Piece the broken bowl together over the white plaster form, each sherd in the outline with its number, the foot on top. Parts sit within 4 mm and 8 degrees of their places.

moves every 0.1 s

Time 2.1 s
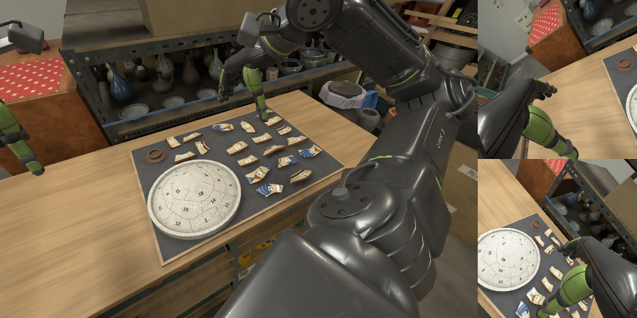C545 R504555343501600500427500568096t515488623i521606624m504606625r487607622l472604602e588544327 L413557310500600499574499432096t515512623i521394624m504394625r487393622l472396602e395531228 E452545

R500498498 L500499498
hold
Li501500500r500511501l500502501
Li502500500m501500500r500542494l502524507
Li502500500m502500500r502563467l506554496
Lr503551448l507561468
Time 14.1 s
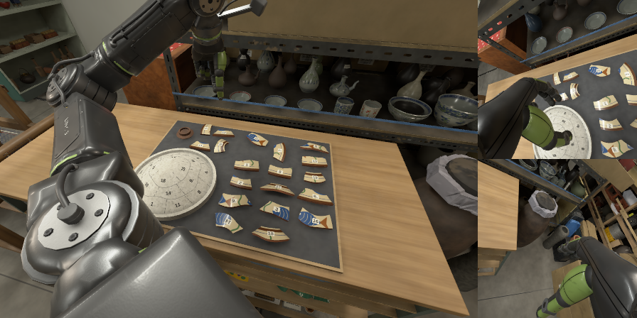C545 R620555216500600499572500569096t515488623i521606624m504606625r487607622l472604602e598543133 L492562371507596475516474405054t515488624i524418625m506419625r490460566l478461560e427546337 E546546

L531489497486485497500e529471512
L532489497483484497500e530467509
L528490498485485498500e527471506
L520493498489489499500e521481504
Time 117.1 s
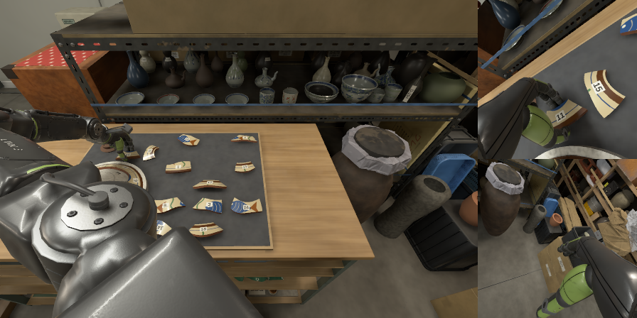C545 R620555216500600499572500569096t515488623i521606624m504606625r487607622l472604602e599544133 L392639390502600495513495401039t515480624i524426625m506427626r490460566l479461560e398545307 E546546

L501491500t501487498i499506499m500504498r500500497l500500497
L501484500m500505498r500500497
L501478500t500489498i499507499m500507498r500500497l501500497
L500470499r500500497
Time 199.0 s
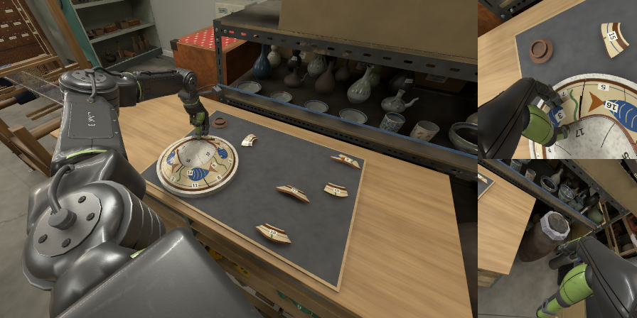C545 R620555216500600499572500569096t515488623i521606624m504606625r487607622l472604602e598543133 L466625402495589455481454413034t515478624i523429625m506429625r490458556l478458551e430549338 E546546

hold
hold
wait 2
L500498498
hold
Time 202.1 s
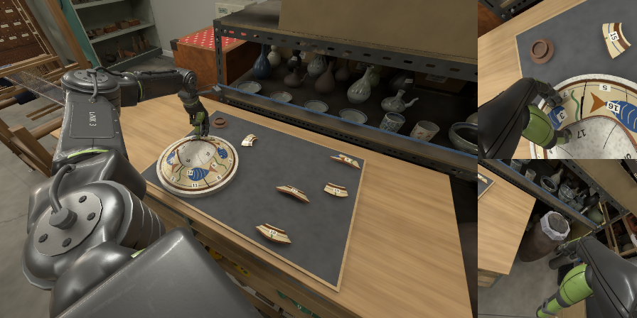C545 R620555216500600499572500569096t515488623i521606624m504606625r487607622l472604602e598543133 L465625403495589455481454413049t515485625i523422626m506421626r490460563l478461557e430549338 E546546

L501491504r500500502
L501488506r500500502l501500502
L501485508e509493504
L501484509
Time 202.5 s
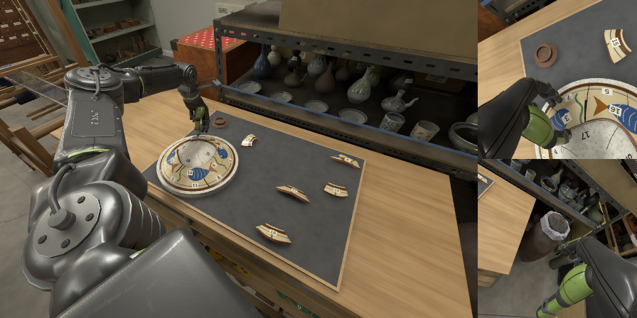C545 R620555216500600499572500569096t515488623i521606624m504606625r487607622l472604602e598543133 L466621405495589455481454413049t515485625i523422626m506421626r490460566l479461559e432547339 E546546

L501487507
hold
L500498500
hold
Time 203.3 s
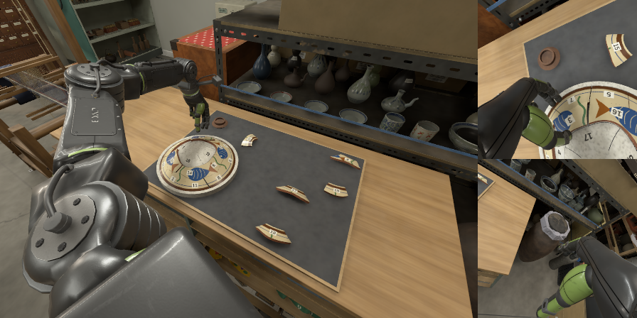C545 R620555216500600499572500569096t515488623i521606624m504606625r487607622l472604602e598543133 L466619406495590456481456412053t515487625i524419626m506419626r490460566l479461559e432546339 E546546

L501504493
L500503495502500499500
hold
L500499499500500500500
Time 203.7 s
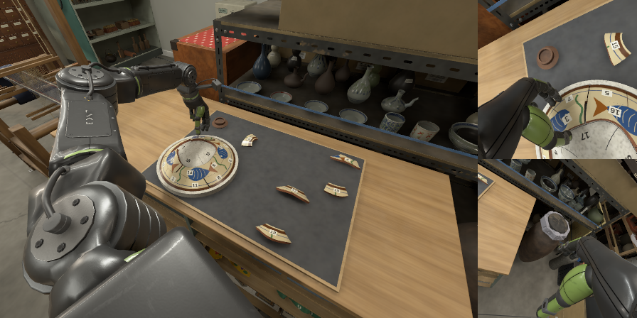C545 R620555216500600499572500569096t515488623i521606624m504606625r487607622l472604602e599543133 L466620405495591458481458411054t515487625i524419626m506419626r490460566l479461559e429547338 E546546

hold
hold
L499504496
L498509492
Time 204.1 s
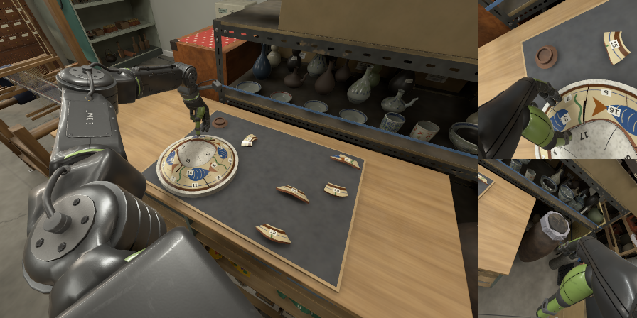C545 R620555216500600499572500569096t515488623i521606624m504606625r487607622l472604602e598543133 L466622404495591458481458411054t515487625i524419626m506419626r490460566l479461559e429547338 E546546

L497510492
L498507493
L499504495501499500500
L500502497
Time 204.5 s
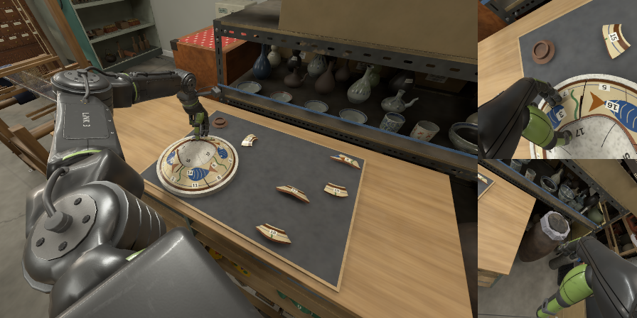C545 R620555216500600499572500569096t515488623i521606624m504606625r487607622l472604602e599543133 L465625402495591458482458411054t515488625i524419626m506419626r490460566l479461559e427548337 E546546

L500499498500500500500
L500498497
L500497496
L500496494t500501500
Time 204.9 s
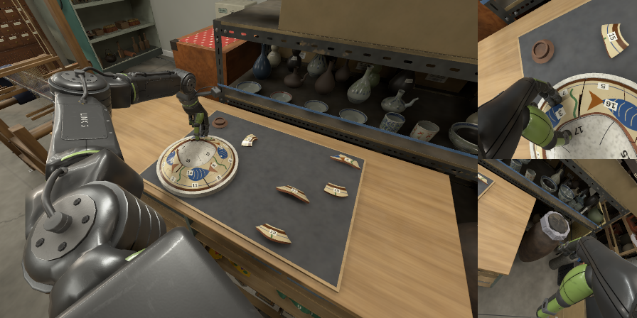C545 R620555216500600499572500569096t515488623i521606624m504606625r487607622l472604602e598543133 L465625401495591458482458411053t515487625i524419626m506419626r490460566l479461559e426548336 E546546

L499495494
L499495494t500502500
L499496495
L500497496
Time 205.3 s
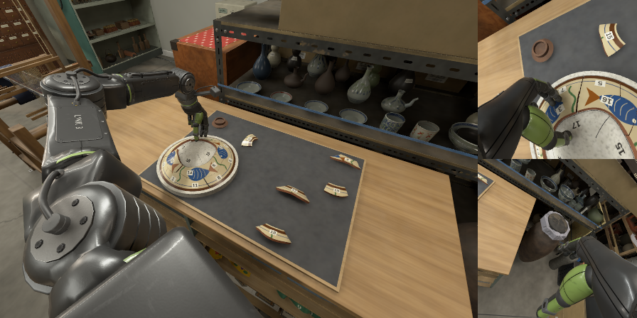C545 R620555216500600499572500569096t515488623i521606624m504606625r487607622l472604602e599543133 L465623399495591458481458411054t515488625i524419626m506419626r490460566l479461559e424548335 E546546

hold
L500498499
L500496501
L500493503
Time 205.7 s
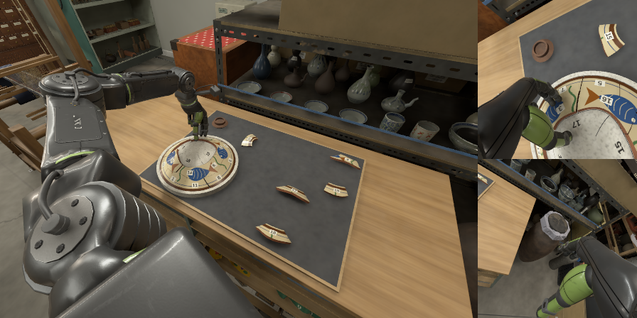C545 R620555216500600499572500569096t515488623i521606624m504606625r487607622l472604602e599543133 L465622399495591458482458411055t515488625i524419626m506419626r490460566l479461559e424548335 E546546

L501489506t500499500
L501487508
L501486508
L501486508
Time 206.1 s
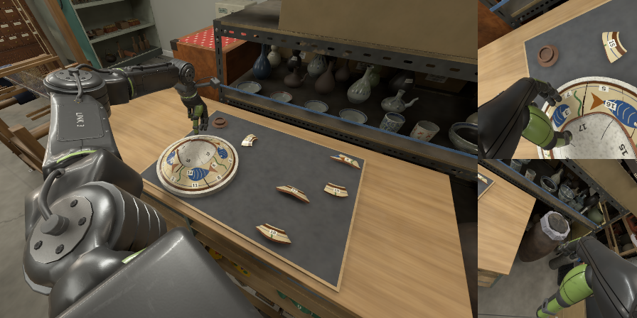C545 R620555216500600499572500569096t515488623i521606624m504606625r487607622l472604602e598543133 L465617402495591458481458411054t515488625i524419626m506419626r490460566l479461559e426547336 E546546

hold
L501496501
hold
hold
L500496499
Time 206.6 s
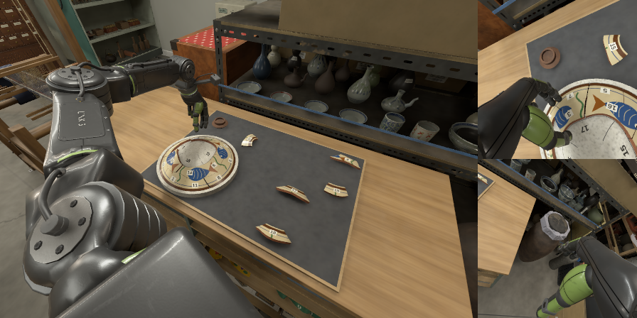C545 R620555216500600499572500569096t515488623i521606624m504606625r487607622l472604602e598543133 L466616403495591458482458411054t515488625i524419626m506419626r490460566l479461559e427547337 E546546

L500493499
L500492499
L500493499
hold
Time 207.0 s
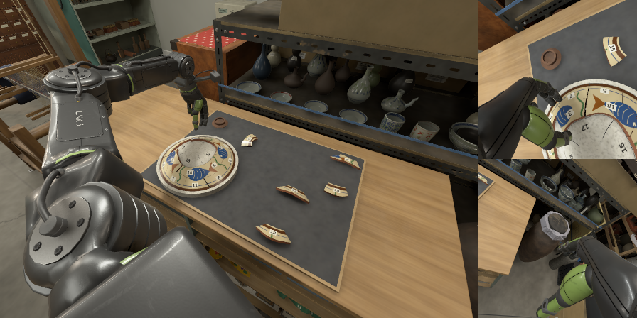C545 R620555216500600499572500569096t515488623i521606624m504606625r487607622l472604602e598543133 L466613403495591458482458411054t515488625i524419626m506419626r490460566l479461559e426546336 E546546

hold
hold
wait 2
B499502494
B496506484
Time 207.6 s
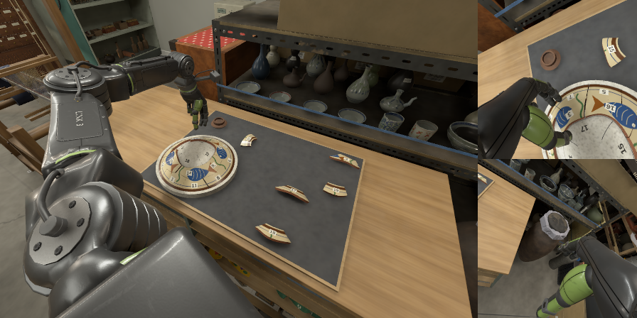C545 R620555216500600499572501569096t515488623i521606624m504606625r487607622l472604602e599543133 L465613403495591458482458411054t515488625i524419626m506419626r490460566l479461559e425546336 E546546

B493510472
B490514462
B488518452
B486521443
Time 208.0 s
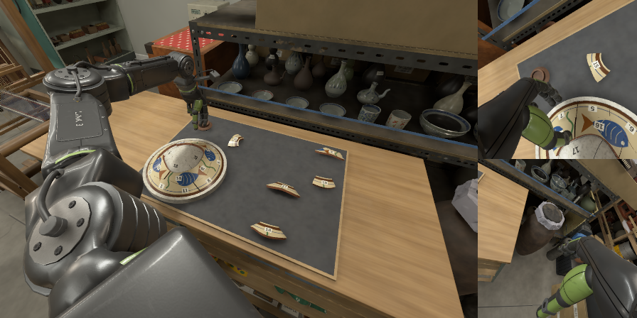C545 R620555216500600499572500569096t515488623i521606624m504606625r487607622l472604602e601543135 L465613403495591458482458411054t515488625i524419626m506419626r490460566l479461559e425547335 E546546

B485524435
B483526429
B483528425
B482529422
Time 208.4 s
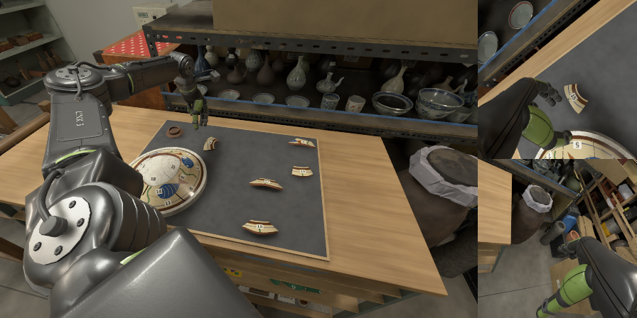C545 R620555216500600499572500569096t515488623i521606624m504606625r487607622l472604602e603543136 L466613403495591458481458411054t515488625i524419626m506419626r490460566l479461559e425547334 E546546

B482530421
B481530421
B482529423
B483527427
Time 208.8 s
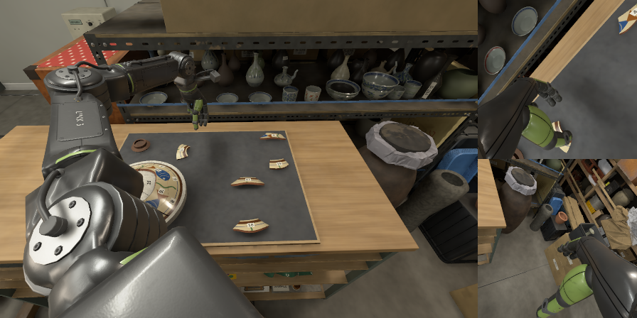C545 R620555216500600499572500569096t515488623i521606624m504606625r487607622l472604602e603543135 L466613403495591458481458411054t515488625i524419626m506419626r490460566l479461559e425546334 E546546

B485525433
L501499500 B486522441
B488519449
B490515457
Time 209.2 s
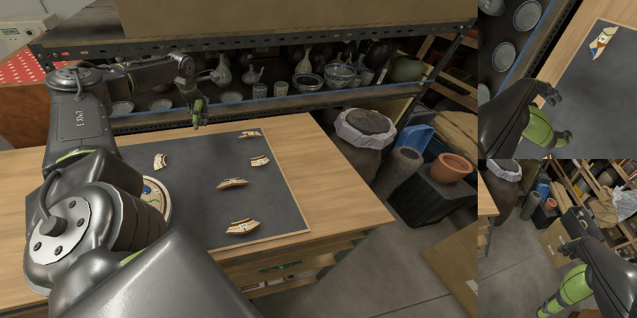C545 R620555216500600499572500569096t515488623i521606624m504606625r487607622l472604602e601543134 L466613403495591458481458411054t515488625i524419626m506419626r490460566l479461559e426546335 E546546

B493511468
B495507480
hold
hold
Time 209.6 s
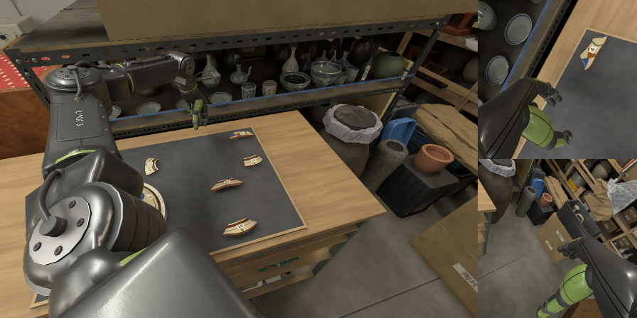C545 R620554216500600499572500569096t515488623i521606624m504606625r487607622l472604602e599543132 L466613403495591458481458411054t515488625i524419626m506419626r490460566l479461559e427546336 E546546

hold
hold
hold
hold
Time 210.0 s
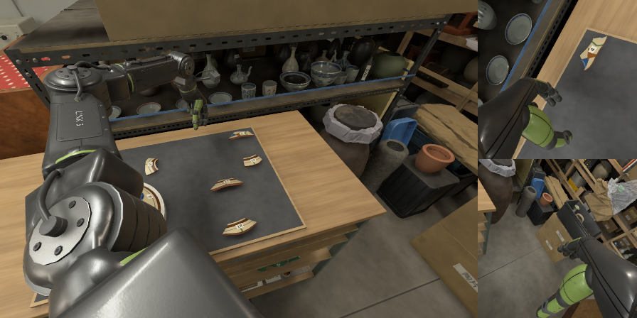C545 R620555216500600499572500569096t515488623i521606624m504606625r487607622l472604602e598543133 L466613403495591458482458411054t515488625i524419626m506419626r490460566l479461559e426546336 E546546

L504500502501498500500t500498500i500501500m500502500
L511500505503496499500t500493500i500503500m500504499r500499499l500500499
L521500510505493499500t500498500i500501500m500502500r500499500l500500501
L529500515506490499500t500494499i500504499m500504499r500500499l500500499
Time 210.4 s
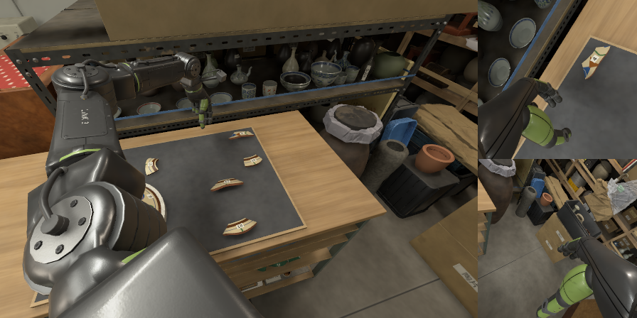C545 R620555216500600499572500569096t515488623i521606624m504606625r487607622l472604602e599543133 L472614407499593462488463408048t515484625i523421626m506422625r490459565l479461559e429546338 E546546

L538500520508489500500t500501500i500502500m500501500r500500501l500500501
L543501523508488500500i500501500m500499500
L544502524508488500500m500499500
L544505523508488500500m500499500e545498513
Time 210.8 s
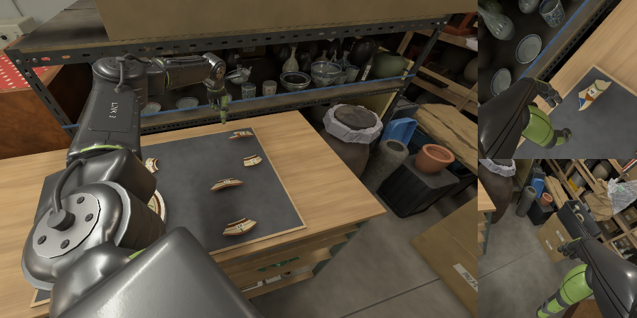C545 R620555216500600499572500569096t515488623i521606624m504606625r487607622l472604602e598543133 L490615417505596473505473404047t515484625i523422625m506422625r490460566l479461560e443545344 E546546

L539509518508488500500e541500510
L532512514508489500500e535505507
L521512508507492501500e525505504
L511508504504495501500
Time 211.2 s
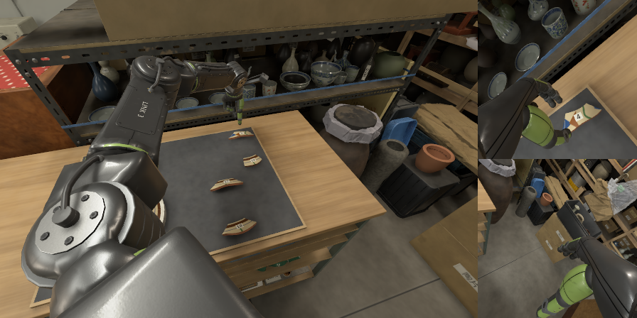C545 R619555216500600499572500569096t515488623i521606624m504606625r487607622l472604602e598543133 L502620423507598484518483403047t515484625i523422625m506422625r490459566l479461560e458546347 E546546

L504504501502497500500
hold
hold
hold
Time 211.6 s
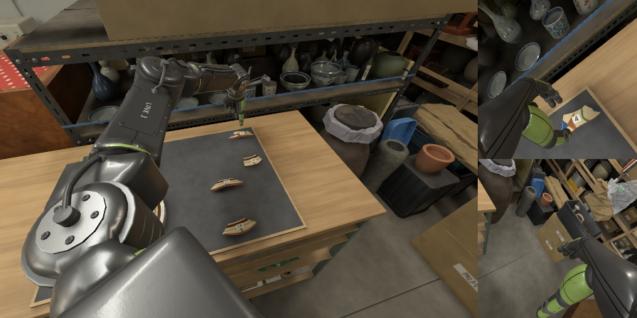C545 R620555216500600499572500569096t515488623i521606624m504606625r487607622l472604602e599544133 L503621423508599485520484403047t515484625i523422625m506422625r490459566l479461560e460547347 E546546

L500505499
L501513498
L501522497
L501526497
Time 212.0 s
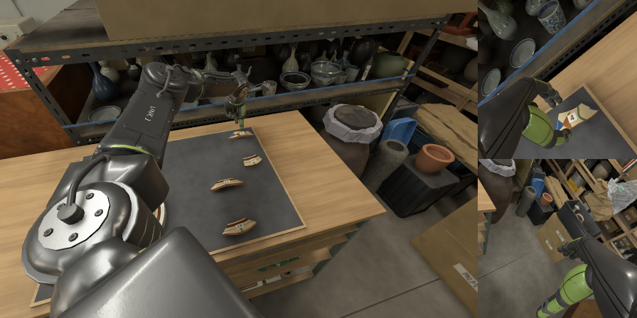C545 R620555216500600499572500569096t515488623i521606624m504606625r487607622l472604602e598544133 L504629423508599485520484403047t515484625i523422625m506422625r490459566l479461560e462549347 E546546

L501525497
L501520497
L501514497
L501509498t500494500i500506500m500506500
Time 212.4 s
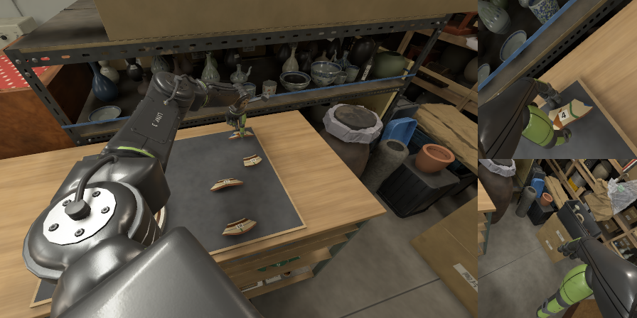C545 R620555216500600499572500569096t515488623i521606624m504606625r487607622l472604602e598544133 L504637422508599485520484403047t515484625i523422625m506422625r490459566l479461560e464554347 E546546

L500504498t500498500i500501500m500501500
L500501498t500493499i500503499m500502499r500500499l500500499
Lt500495500i500505500m500505500r500501500l501500500
Li500505500m500504500
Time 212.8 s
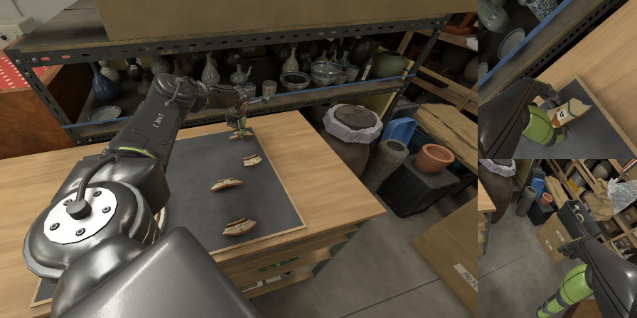C545 R620555216500600499572500569096t515488623i521606624m504606625r487607622l472604602e598544133 L504638422508599485520484403035t515477624i524428625m506427625r490460566l479461560e464555347 E546546

Lt500497500i500504500m500504500
Lt500500499i500502500m500501500
Lt500496499m500502500r500499499l500500499
Lt501492498i500503499m500504499r500500497l500500497
Lt501491499
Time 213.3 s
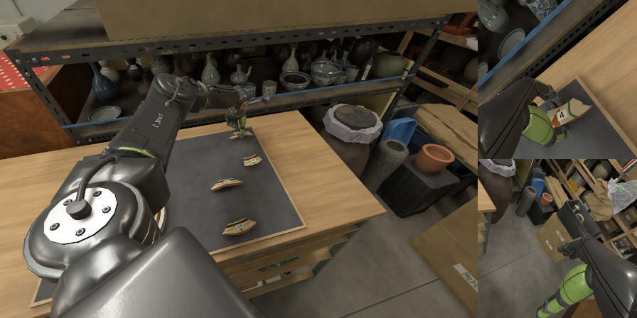C545 R620555216500600499572500569096t515488623i521606624m504606625r487607622l472604602e598544133 L504638422508599485520484403032t515477624i524431625m506428625r490460565l479461559e464555347 E546546

L499495500m500504499r500500497l501500497
L499490500t500492499m500505499r500500497l501500497
L499484499i499504500r500500497
L499479498r500500497l500500498
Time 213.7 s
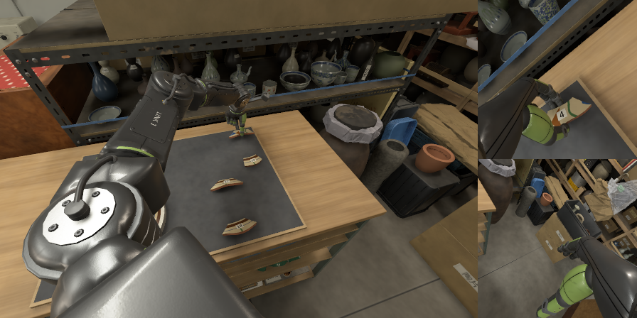C545 R620555216500600499572500569096t515488623i521606624m504606625r487607622l472604602e598544133 L504635422508599485520484403031t516476624i524431625m507428625r491460561l480461555e463553347 E546546

L495475495500502500500r500500497l500500498
L488472490500506499500l500500498
L474469480499511498500
L462469469498516498500t500490498i500504499m500506498r499499498l500499499
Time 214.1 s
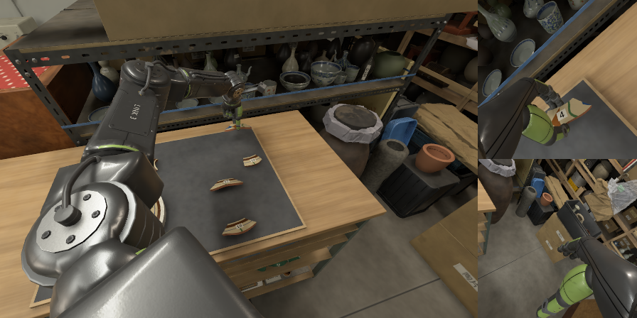C545 R619555216500600499572501569096t515488623i521606624m504606625r487607622l472604602e598544133 L499624417507598484511483402031t515476624i523431625m507428625r491461558l479461553e449547345 E546546

L455473462498518497500t500489498
L452479460499518496500t500488498i500505499m499507498l500499499
L452483459499518495500r500498499l500499499
L452486459499518495500
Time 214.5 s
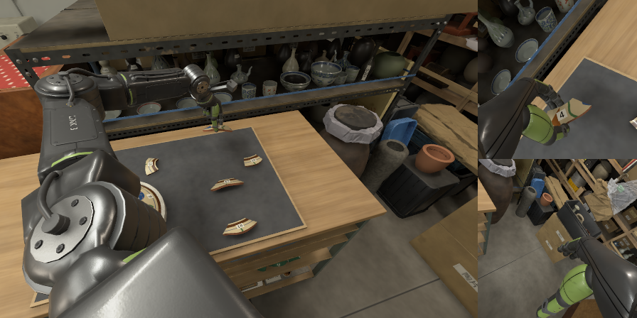C545 R620555216500600499572500569096t515488623i521606624m504606625r487607622l472604602e599544133 L480614401508598481485482403031t515476625i524431625m506428625r490459557l479459552e420549332 E546546

L451488458500518494500
L451489458501517493500e456527446
L451491458502517493500m500507498r500499499l500499500e463529443
L451493457503517493500e471528442
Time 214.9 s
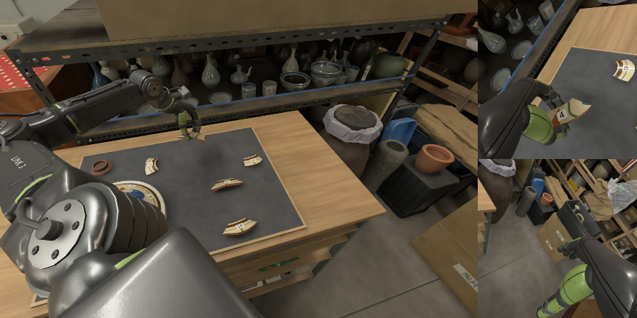C545 R620555216500600499572500569096t515488623i521606624m504606625r487607622l472604602e599543133 L459610384513597480459487410031t515476625i524431625m506428625r490458556l478459551e400561309 E546546

L451494457503517493500e478526443
Re500500500 L450495456504517493500e485525444
L451496457505516493500e491523448
L451496457506516493500e496521452
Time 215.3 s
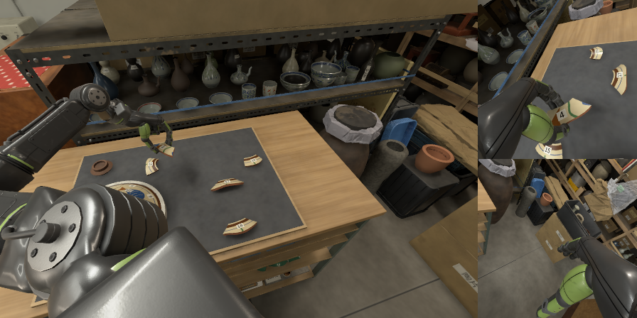C545 R620555216500600499572500569096t515488623i521606624m504606625r487607622l472604602e599544133 L438608366519597484438499421031t515476625i524431625m506428625r490457556l478458551e393572285 E546546

L451498457506516493500
L451499458507516493500
L451501458507516493500
L452502458507516493500
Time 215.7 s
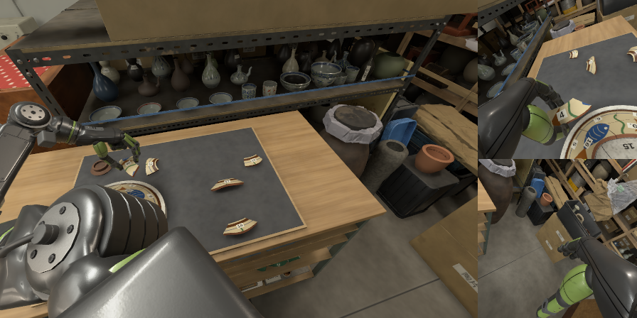C545 R620555216500600499572500569096t515488623i521606624m504606625r487607622l472604602e599544133 L417607348526596489423514438031t515476625i524431625m506428625r490457556l478458551e393578268 E546546

L460503465506513495500
L467503471506511496500e499495488
L471503474505510496500e492472487
L467506470505511496500e489459488
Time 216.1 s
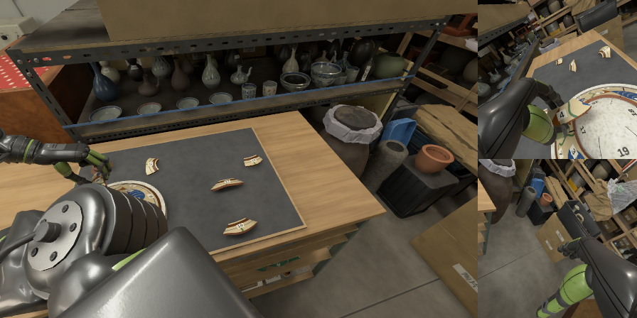C545 R620555216500600499572500569096t515488623i521606624m504606625r487607622l472604602e599543133 L402609334531595493415525454031t515476625i524431625m506428625r490457556l478458551e392574261 E546546

L459511464507513496500e493471495
L460516464509515496500e495485506
L469521470509516496500e497490513
L481522479507513497500e497496516
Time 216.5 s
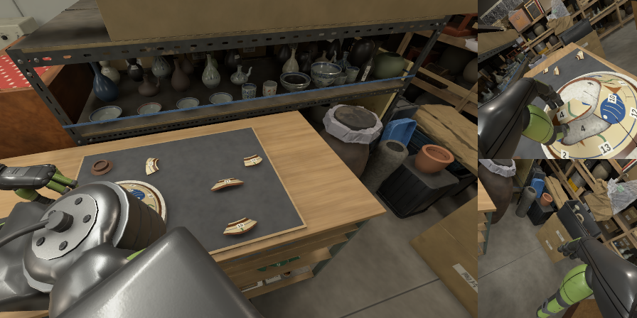C545 R620555217500600500572500569096t515488623i521606624m504606625r487607622l472604602e600544134 L386616320536593498409535476031t515476625i524431625m506428625r490457556l478458551e390565263 E546546

L493518491504509498500e500501513
L500511498e500501508
Re499498499 L501503500500502500500
hold
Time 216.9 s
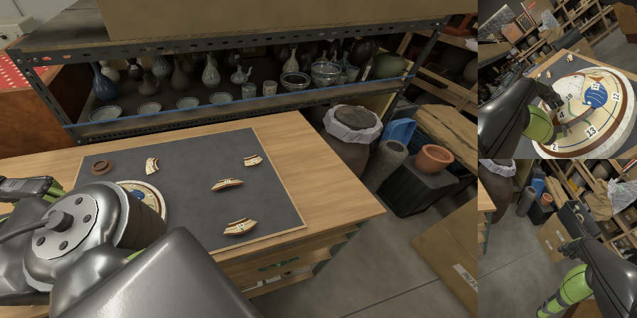C545 R620555217500600499572500569096t515488623i521606624m504606625r487607622l472604602e600544134 L384621317538592498409538485031t515476625i524432625m506428625r490457556l478458551e390565266 E546546

hold
hold
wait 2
L502500501
hold
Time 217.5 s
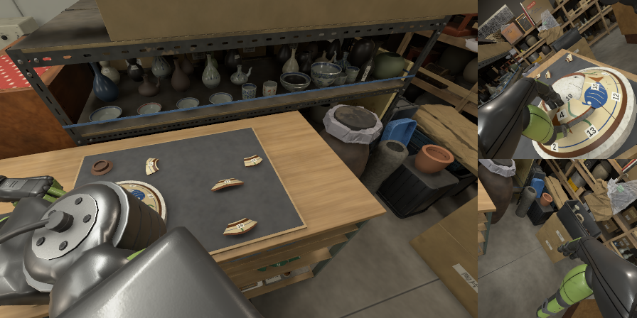C545 R620555217500600499572500569096t515488623i521606624m504606625r487607622l472604602e599544133 L384622317538592498408537485031t515476625i524432625m506428625r490457556l478458551e390565266 E546546

L502499501
hold
hold
L503503500
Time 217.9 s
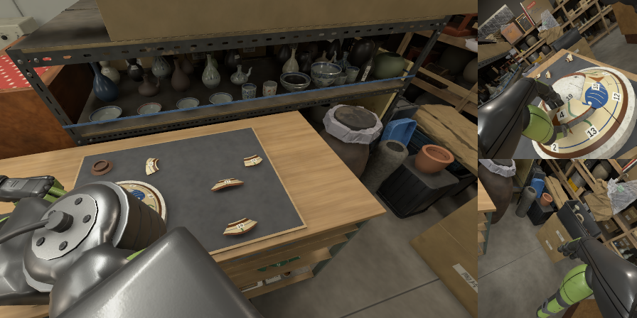C545 R620555217500600499572500569096t515488623i521606624m504606625r487607622l472604602e599544133 L384622317538592498408537485031t515476625i524432625m506428625r490457556l478458551e390565266 E546546

L505506500500501500500
L506507501499502500500
L506506501
L505504501
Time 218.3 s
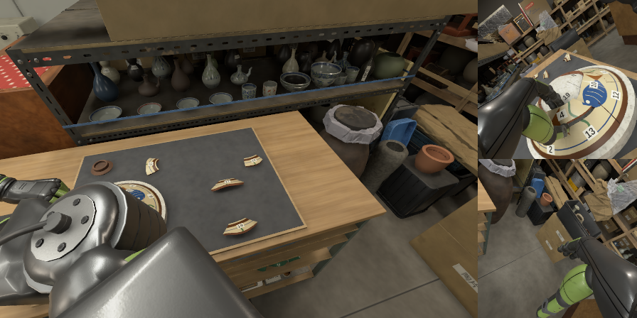C545 R620555216500600499572500569096t515488623i521606624m504606625r487607622l472604602e599544133 L386625317538592496408537486031t515476625i524432625m506429625r490457556l478458551e390567267 E546546

L503502500
hold
L501500500
Lt499488497m500506499
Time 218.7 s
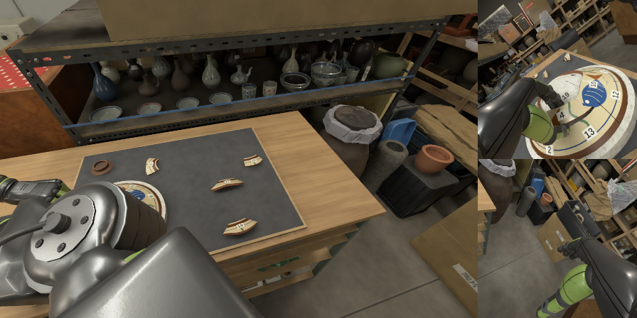C545 R620555217500600499572500569096t515488623i521606624m504606625r487607622l472604602e599544133 L387625317538592497408537486031t515476625i524432625m506429625r490457556l478458551e390568267 E546546

hold
hold
L501500500
L501500499
